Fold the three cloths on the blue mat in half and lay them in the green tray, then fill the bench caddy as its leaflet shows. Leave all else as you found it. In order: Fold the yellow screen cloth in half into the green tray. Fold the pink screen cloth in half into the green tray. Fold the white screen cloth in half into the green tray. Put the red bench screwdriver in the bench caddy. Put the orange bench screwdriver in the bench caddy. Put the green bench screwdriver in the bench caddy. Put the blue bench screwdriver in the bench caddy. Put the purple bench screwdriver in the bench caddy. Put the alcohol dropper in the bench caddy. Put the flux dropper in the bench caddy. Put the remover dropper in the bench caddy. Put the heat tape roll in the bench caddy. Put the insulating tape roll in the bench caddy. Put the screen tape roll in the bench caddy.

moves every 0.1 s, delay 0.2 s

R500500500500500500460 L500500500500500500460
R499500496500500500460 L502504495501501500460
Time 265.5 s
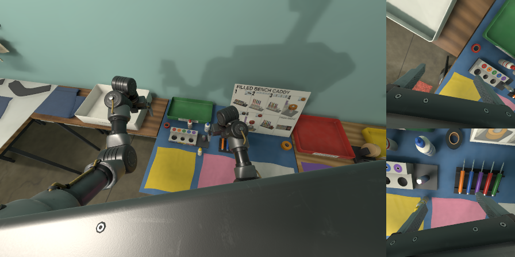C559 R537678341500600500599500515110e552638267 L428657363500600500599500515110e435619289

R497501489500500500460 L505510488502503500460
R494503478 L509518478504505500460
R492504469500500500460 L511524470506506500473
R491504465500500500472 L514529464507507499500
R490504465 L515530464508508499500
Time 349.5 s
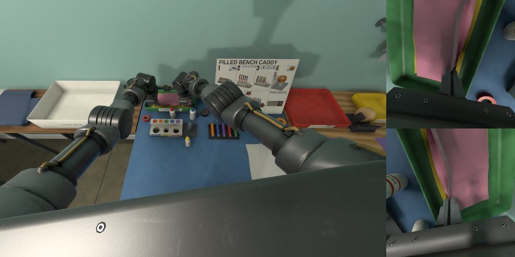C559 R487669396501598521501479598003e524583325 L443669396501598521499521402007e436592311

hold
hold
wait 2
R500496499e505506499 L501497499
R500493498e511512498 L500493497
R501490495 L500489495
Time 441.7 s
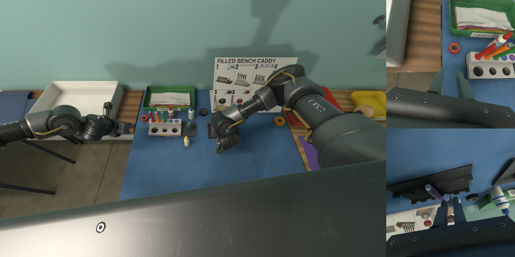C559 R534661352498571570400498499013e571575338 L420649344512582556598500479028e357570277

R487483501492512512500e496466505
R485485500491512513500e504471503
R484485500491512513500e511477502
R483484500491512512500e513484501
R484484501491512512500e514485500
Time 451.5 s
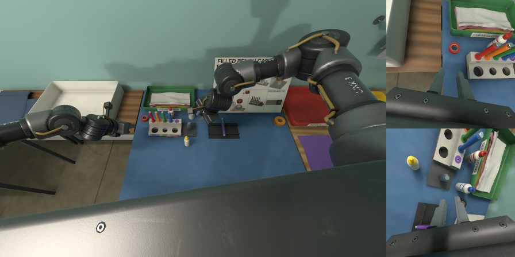C559 R508642353475591533449458575020e582555340 L421649344512582556598499479028e358570277

R520506499508488488500
R520509499508489488500
R520511499508489488500
R521511499509488488500
R520510499509488488500
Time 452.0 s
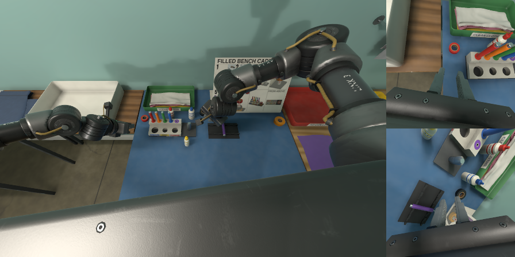C559 R519644353486590542427462557020e580552341 L421649344512582556598499479028e358570277

R520511499508488488500
R520511500508489488500
R520511499508489488500
R520510499508488488500e492506499
R520510499509488488500
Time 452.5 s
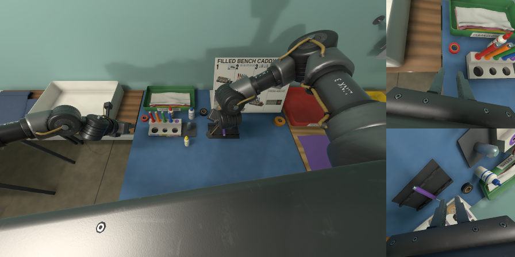C559 R529650352495584553410473534020e579556341 L421649344512582556598499479028e358570277

R520510500509488488500
R519511499508488488500
R517514500508489488500
R515517500508490489500e500524496
R509520500506492491500e508526494
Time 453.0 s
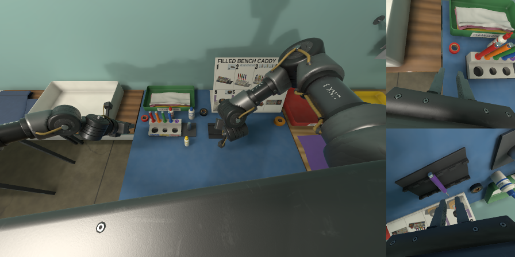C559 R540656352499575566401491509020e576563340 L420649344512582556598499479028e358570277

R505520501504494494500e512519494
R502513500e506509496
R501505500501499499500e503504500
hold
hold
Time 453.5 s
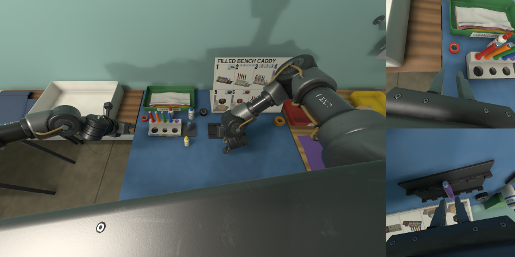C559 R542664352500571571400500500020e578571338 L420649344512582556598500479028e358570277

hold
R500502499
R500505499500500501500e503499500
R500508499e503499500
R501509500e501499500
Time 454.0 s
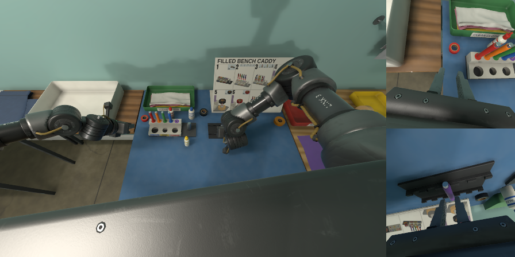C559 R542664352500571571400500500020e579571338 L420649344512582556598499479028e358570277

R500510500e498501500
R499509500e499502500
R500506500e501502499
R500504499e502501499
hold
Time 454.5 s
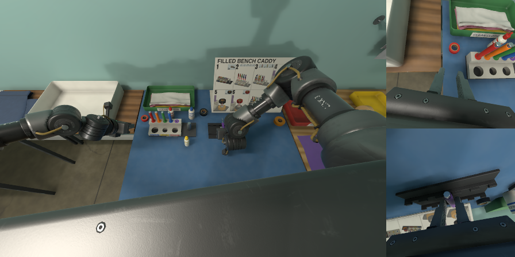C559 R542669352500571571400500500020e579572338 L421649344512582556598499479028e358570277

hold
hold
hold
R500500500500500500480
hold
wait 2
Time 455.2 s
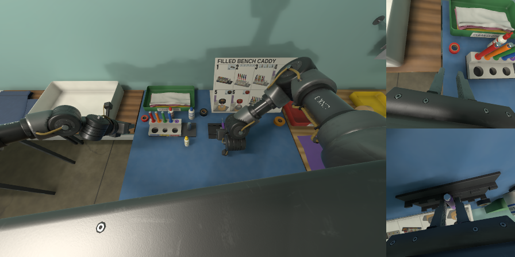C559 R542670352499571571400500500020e580572338 L421649344512582556598499479028e358570277

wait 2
R500497500
R500493500e514504496
R500489500e524508492
R500485499
R499481499
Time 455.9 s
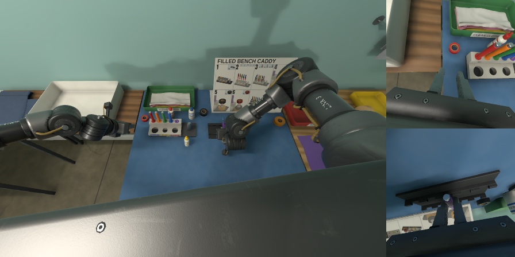C559 R542668352499571571400500500013e582573337 L421649344512582556598499479028e358570277

R498478500500501501500e522523486
R497479501498503503500e508521489
R490481500497504506500e480492508
R491483501496507507500e459459525
R491484503495510508500e462451525
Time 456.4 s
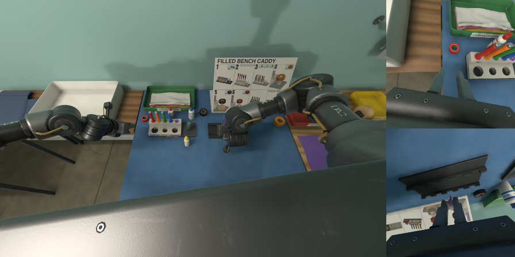C559 R541659352499572569400497501013e593581331 L420649345512582556598500479028e358570277

R489485503492512509500e478460514
R487486501491513511500e489467509
R487486501492512512500e494469505
R486486500492512512500e498473504
R484485500492512512500e503479503
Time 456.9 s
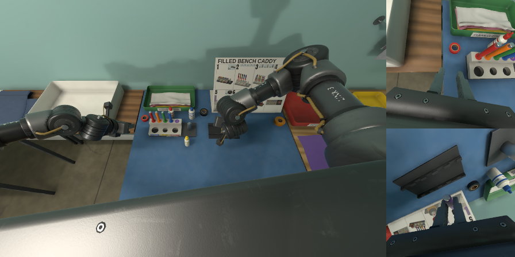C559 R536651353498579562403483519013e580563340 L421649344512582556598499479028e358570277

R484485500492512512500e506485500
R485486500492512512500e509488500
R486486501492512512500e509490498
R485486501492512512500e509490500
R485485501493512512500e509492500
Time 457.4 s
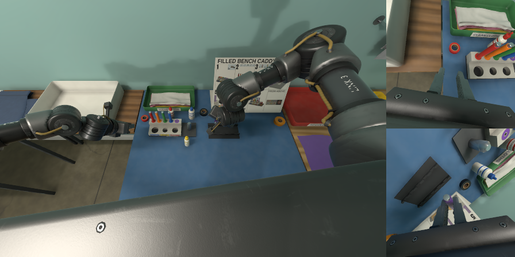C559 R528644353493586551415468542013e581553341 L421649344512582556598499479028e358570277

R484485501493512512500e508492499
R484488501492512512500e509496499
R483491501492511512500e509503498
R483495501492512512500
R483496502493512512500
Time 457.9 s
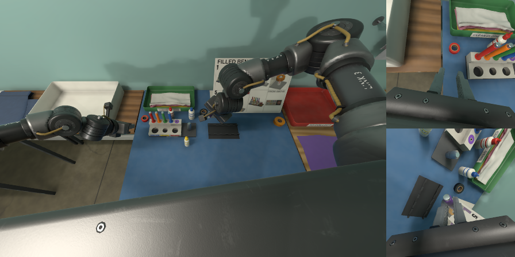C559 R520637353484590542434459564013e585549340 L421650345512582556598499479028e358571277

R482497503493512512500
R481497502493511512500
R481497502492511513500
R482497502492512513500
R482497503492512512500
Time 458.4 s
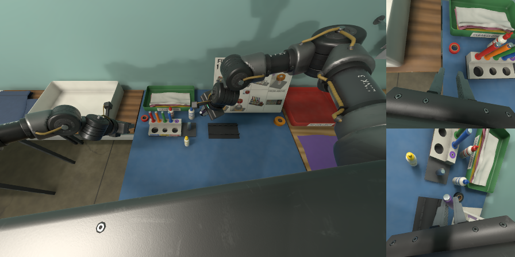C559 R511634354473590534459458581013e587552339 L421649344512582556598499479028e358570277

R482498502493512512500
R481497503493512512500
R481497503492512512500
R481496503492512512500
R482497502493512512500
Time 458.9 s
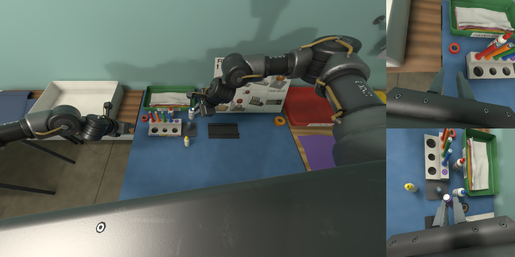C559 R502633355461587528486464592013e589557339 L421649344512582556598499479028e358570277

R482497503493512512500
R481497503492512513500
R481496503492512513500e500510498
R482498503493512512500e499511498
R480500503493512512500
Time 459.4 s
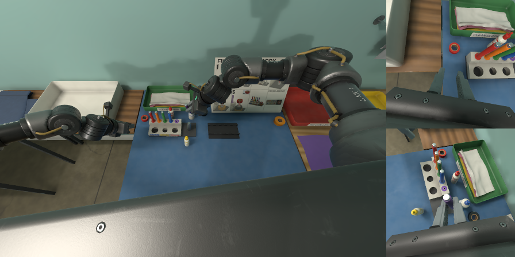C559 R492631357448582526513477597013e589564338 L421649344512582556598499479028e358570277

R478506503493511511500
R476514504493510511500
R477521503495509509500
R482523502497506506500
R489518501498503503500
